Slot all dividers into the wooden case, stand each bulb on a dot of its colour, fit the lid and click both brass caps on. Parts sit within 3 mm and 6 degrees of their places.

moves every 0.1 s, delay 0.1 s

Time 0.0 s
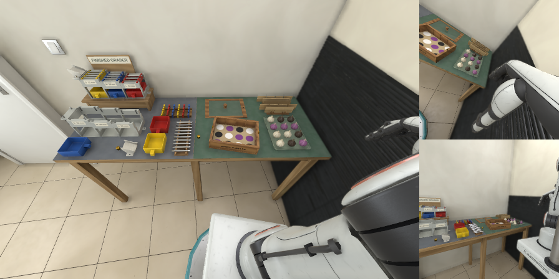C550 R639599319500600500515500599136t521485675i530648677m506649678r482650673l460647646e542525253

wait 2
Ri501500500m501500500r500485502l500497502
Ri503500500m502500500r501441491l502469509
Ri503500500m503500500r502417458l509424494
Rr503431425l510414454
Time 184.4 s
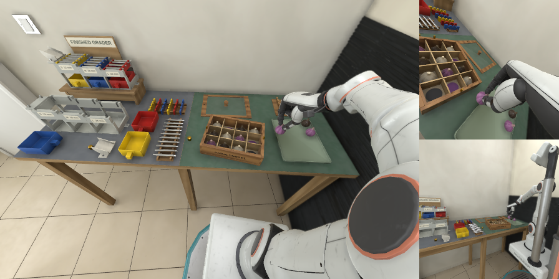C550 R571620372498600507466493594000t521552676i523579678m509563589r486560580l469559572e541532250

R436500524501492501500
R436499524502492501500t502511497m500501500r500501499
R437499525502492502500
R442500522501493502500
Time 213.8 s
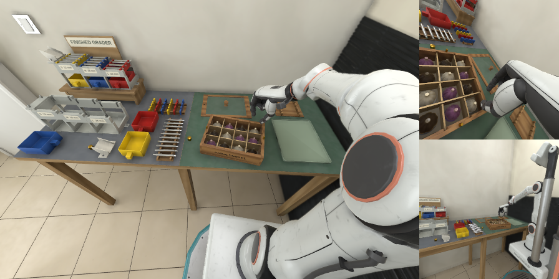C550 R555623387496600507448491585022t521536676i522597678m509562600r486558590l469556582e546533264

R500498500m500500503r500500503l501500502
Rm500500503r500500502l500499502
Rm500500503
Rr500499501
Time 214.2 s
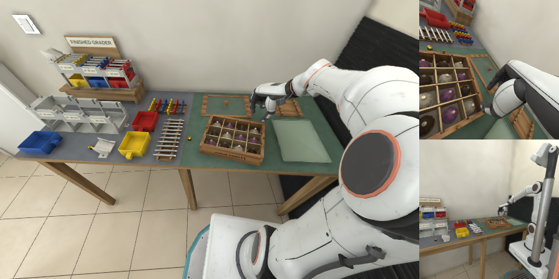C550 R555623388496600507449492585023t521535676i521598678m509561604r486558593l469555584e546533264

Rl501500500
R500499500
R498500505500499500500
R495501512500498500500
R489503524500497500500
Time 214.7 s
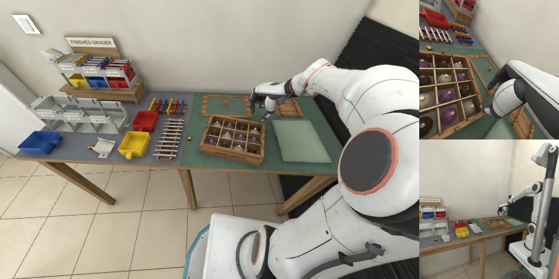C550 R554623390496600507448492585024t521535676i521598678m509561605r486557594l470555585e547533266

R484504535500495500500
R479505546501494500500
R477506553501493501500
R475507558501493501500
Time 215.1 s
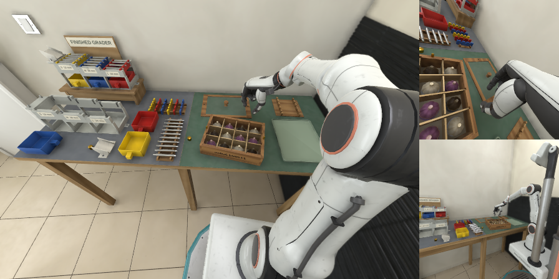C550 R545625409495600506440492580024t521535676i521598678m509561605r486557594l470555585e550538284

R474509560501493500500
R474512558502495500500
R475516555502497501500
R479518548
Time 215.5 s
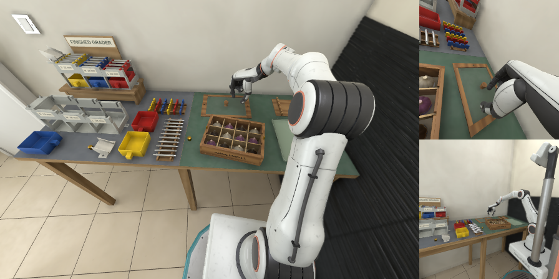C550 R534631434495600504434493575024t521535676i521598678m509561605r486557594l470555585e550551309

R484516538
R488511526503500500500
R494506515
R498502507
